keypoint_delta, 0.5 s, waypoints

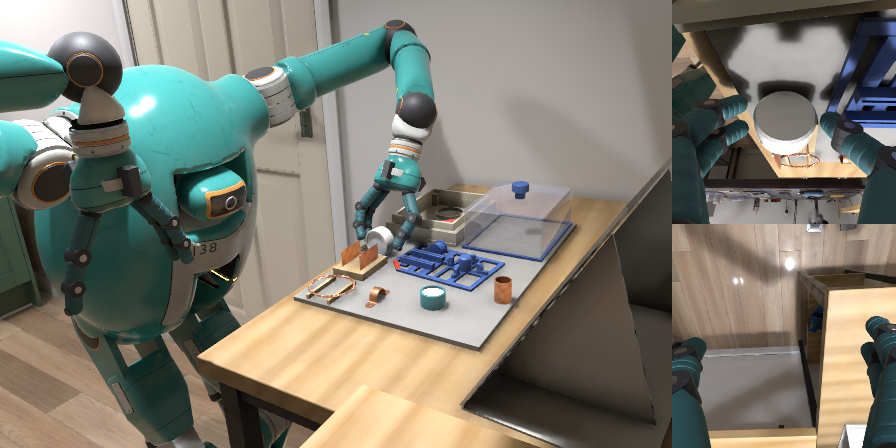R -262 276 617, 0 100 0, 57 0 82, 126, tips 0 -75 146, 12 74 147, -12 74 147. L 52 397 973, -33 88 -35, 72 0 -70, 59, tips 0 39 145, 12 -38 147, -12 -38 146. Base. Camera 437, -3 35 94, 100 8 0

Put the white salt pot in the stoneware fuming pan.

L447485444601527598595528604t500500500i500499500m500499500
